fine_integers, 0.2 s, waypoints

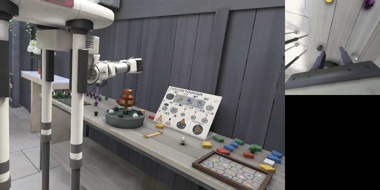R 598 378 151, -1 1 -100, 89 46 0, 46. Base. Camera -301 -890 446, 73 66 -17, 68 -72 11
59750,37752,15096,-16179,-26765,-80,4552,0,0,0

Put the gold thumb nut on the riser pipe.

58177,42831,13010,-14370,-27731,-116,4552,4,-7,1
